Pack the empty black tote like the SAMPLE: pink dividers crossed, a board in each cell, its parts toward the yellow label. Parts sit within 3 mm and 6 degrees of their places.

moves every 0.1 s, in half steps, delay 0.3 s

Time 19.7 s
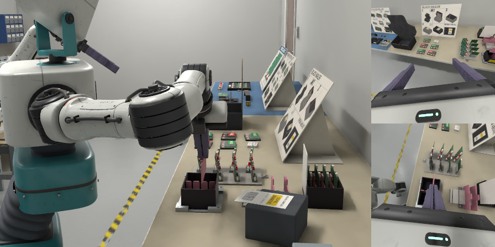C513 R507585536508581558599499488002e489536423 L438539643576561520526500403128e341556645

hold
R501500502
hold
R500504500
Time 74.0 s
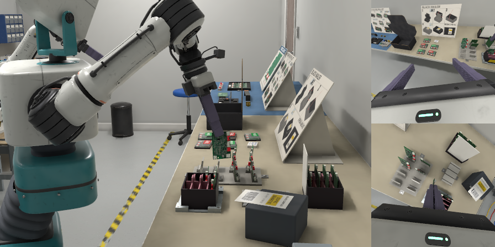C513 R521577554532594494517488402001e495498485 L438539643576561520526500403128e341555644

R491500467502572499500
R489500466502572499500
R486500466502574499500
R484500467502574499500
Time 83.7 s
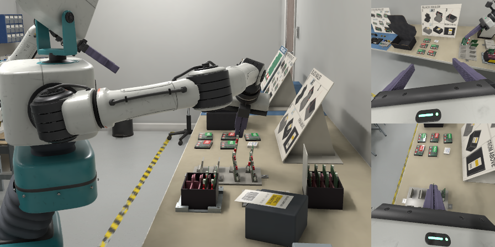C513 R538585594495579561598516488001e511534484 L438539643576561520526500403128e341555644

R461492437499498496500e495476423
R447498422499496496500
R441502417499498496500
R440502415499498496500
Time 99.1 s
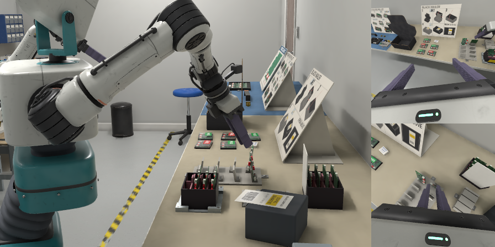C513 R542588572544585529543509410020e499503484 L438539643576561520526500403128e341556644

R517500549509430499500e538620498
R518500546510434500500e525606529
R516502540508440501500
R508506531507458500500
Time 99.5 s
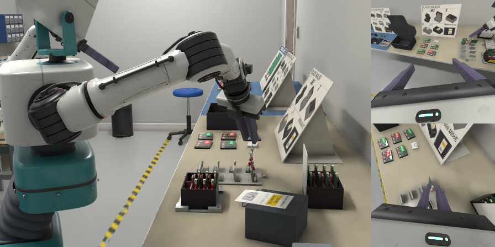C513 R546588584523582553582513444020e508521477 L438539643576561520526500403128e341556644

R503512518504478499500
R502512506
R501510502500498497500
hold
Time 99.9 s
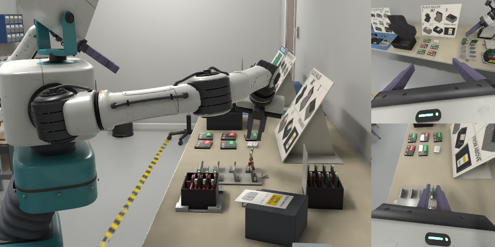C513 R549589592497578562597517484020e511538487 L438539643576561520526500403128e341555644

R502502499
hold
hold
R500504500
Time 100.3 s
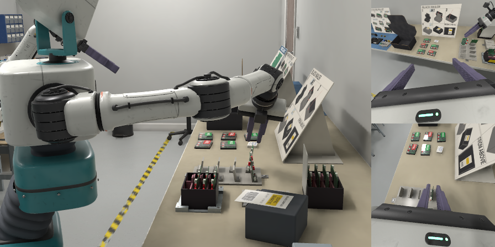C513 R549591593495578562598516488020e511540488 L438539643576561520526500403128e341555644

R500512500
R497522500
R497528500
R497524500
R497514500
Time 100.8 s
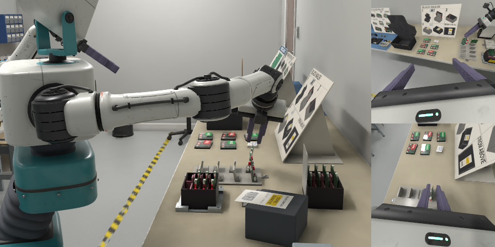C513 R550592593495578562598516488020e511541488 L438539643576561520526500403128e341555644

R497506500
hold
hold
R501500502501500502480
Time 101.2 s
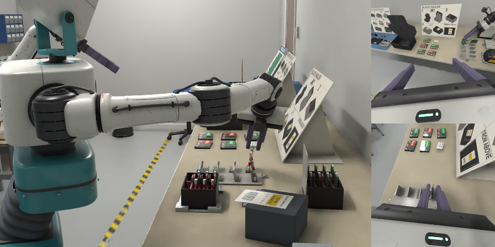C513 R549597593495578562598515488020e511543488 L438539643576561520526500403128e341555644

hold
hold
hold
hold
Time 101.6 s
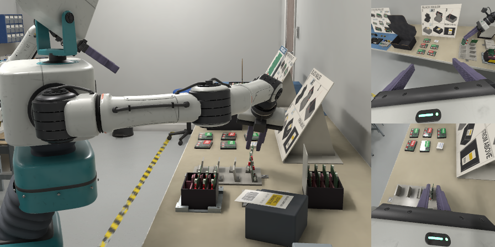C513 R549597593495578563598516488020e511543488 L438539643576561520526500403128e341555644

hold
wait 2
R502490499
R503476498
R509452499
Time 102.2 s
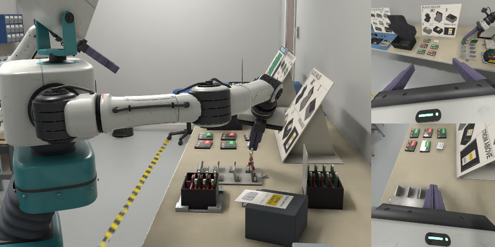C513 R549597593495578563598516488001e511544488 L438539643576561520526500403128e341555644

R512432499
R512424499
R507430495
R488452484499500498500
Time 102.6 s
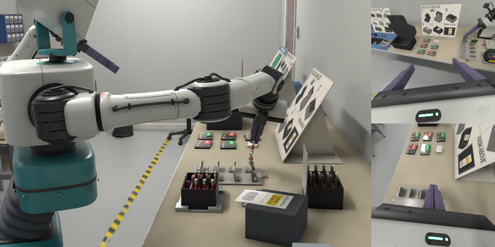C513 R550590593495578563598516488001e511541488 L438539643576561520526500403128e341555644

R471476469
R448492451500498497500
R432500438500496497500
R425500433500498497500
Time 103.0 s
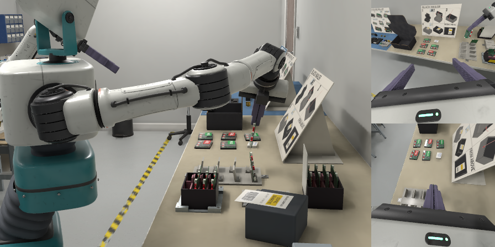C513 R549577590496578562598515488001e511534488 L438539643576561520526500403128e341555644

R423500432499498498500e484480408
R423502432498496497500e479482415
R423500432
R424500431499498498500
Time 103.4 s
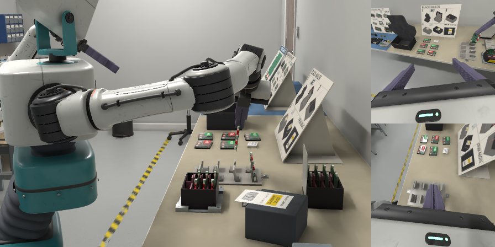C513 R535576577497578563599512489001e510531467 L438539643576561520526500403128e341556644

R424500431499496498500
R424502434499496498500
R428502436499498498500
R441502448499498498500
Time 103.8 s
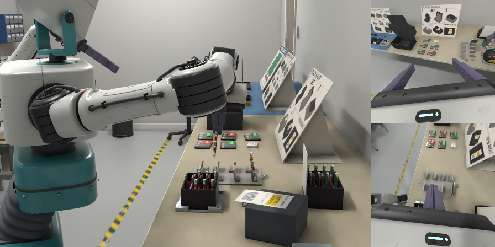C513 R518576561499578562599509490001e505529448 L438539643576561520526500403128e341556644

R460508464499498498500
R480520482e488504484
R494532495e497502495
R500528500e502508499
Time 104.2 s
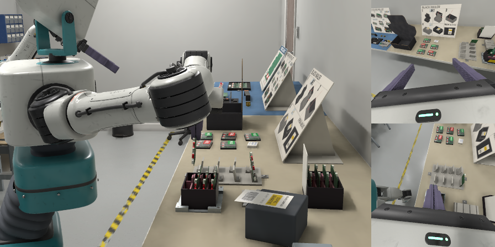C513 R505577550500578562599507491001e497530433 L438539643576561520526500403128e341556644

R500518500e503510500
R500508500e501502502
hold
hold
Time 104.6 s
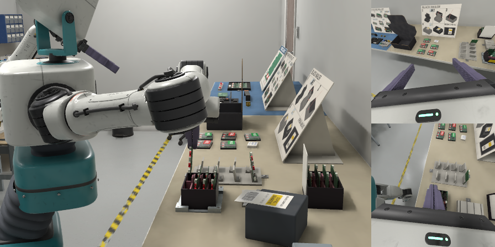C513 R502582548500578562599507492001e496531431 L438539643576561520526500403128e341555644

hold
R499506498
R499512498500498500500
R499524498
R500534500
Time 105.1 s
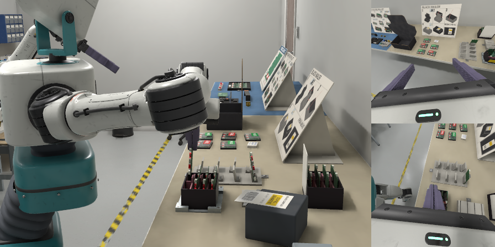C513 R502583548500578562599507492001e496532431 L438539643576561520526500403128e341555644

R500538500
R500538500
R500538500
R500536500
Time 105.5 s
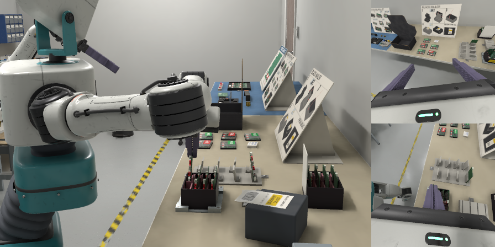C513 R502588547499578562599507493001e496534431 L438539643576561520526500403128e341555644

R500528500
R500516500
R500506500
hold
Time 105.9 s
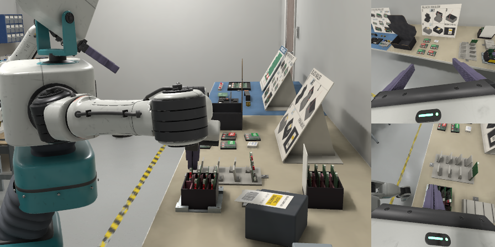C513 R502597547499578562599507493001e497537431 L438539643576561520526500403128e341555644

hold
R500502500500500500510
R500502500500500500507
hold
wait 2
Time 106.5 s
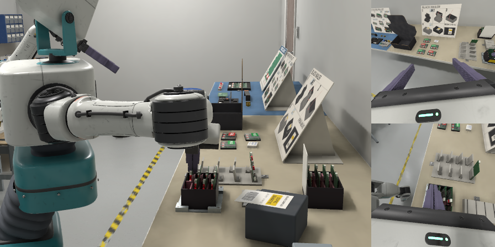C513 R502598547499578562600507493001e497538431 L438539643576561520526500403128e341555644

hold
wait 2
R500486500
R503472500500500500513
R510458503
